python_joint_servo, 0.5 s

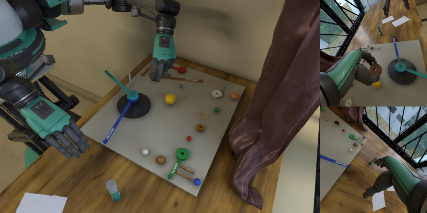R joints 54 37 -37 132 35 -109 54, 462 -119 172, 0 0 -100, 100 0 0, 96, tips 15 -12 123, 21 106 124, 4 106 125, -13 107 122, -28 104 102. L joints 76 62 -55 96 105 -75 -26, 526 229 177, -14 -9 -99, -54 84 0, 36, tips 15 -21 124, 24 -71 125, 6 -73 125, -10 -42 56, -22 -42 51. Torso joints 190. Base. Camera 835 -269 641, -34 58 -74, 86 50 0
right.servo_j([0.940, 0.642, -0.653, 2.312, 0.605, -1.905, 0.945])
right.gripper.move(0.096)
right.move_thumb(0.015, -0.012, 0.123)
right.move_index(0.021, 0.106, 0.124)
right.move_middle(0.004, 0.106, 0.125)
right.move_ring(-0.013, 0.107, 0.122)
right.move_little(-0.028, 0.104, 0.102)
left.servo_j([1.334, 1.090, -0.953, 1.669, 1.829, -1.313, -0.451])
left.gripper.move(0.036)
left.move_thumb(0.015, -0.021, 0.124)
left.move_index(0.024, -0.071, 0.125)
left.move_middle(0.006, -0.073, 0.125)
left.move_ring(-0.010, -0.042, 0.056)
left.move_little(-0.022, -0.042, 0.051)
torso.move(0.190)
base.move(0.000, 0.000, 0.000)

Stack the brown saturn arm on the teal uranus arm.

left.servo_j([1.379, 1.011, -0.922, 1.724, 1.939, -1.503, -0.596])
left.gripper.move(0.021)
left.move_thumb(0.017, -0.042, 0.119)
left.move_index(0.022, -0.060, 0.123)
left.move_middle(0.006, -0.064, 0.122)
